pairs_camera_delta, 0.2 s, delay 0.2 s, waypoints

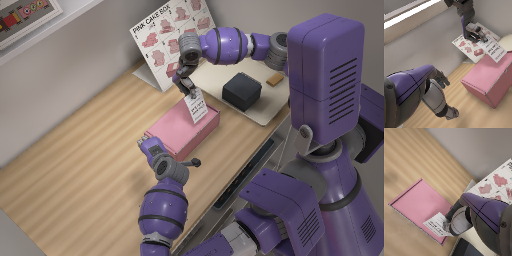R -1 -115 1300, 45 69 57, -70 -13 71, 0, tips 15 39 124, 21 51 125, 5 50 124, -13 47 121. L -117 87 1174, -15 33 93, 47 85 -22, 62, tips 15 -8 125, 21 -85 126, 4 -85 125, -13 -86 122. Base. Camera 1178, -2 -60 -80

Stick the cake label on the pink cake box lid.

R: position x=-27 y=+38 z=-3 rotation rx=+0.1 ry=+0.9 rz=+1.2 grip=+1 thumb thumb_x=+0 thumb_y=+10 thumb_z=-3 index index_x=+0 index_y=-6 index_z=-2 middle middle_x=+0 middle_y=-5 middle_z=-3 ring ring_x=+0 ring_y=+0 ring_z=+0 | L: position x=+0 y=+0 z=+0 rotation rx=-0.1 ry=+0.0 rz=-0.1 grip=+1 thumb thumb_x=+0 thumb_y=+0 thumb_z=+0 index index_x=+0 index_y=+0 index_z=+0 middle middle_x=+0 middle_y=+0 middle_z=+0 ring ring_x=+0 ring_y=+0 ring_z=+0 | base forward=+0 left=+0 turn_left=+0.0
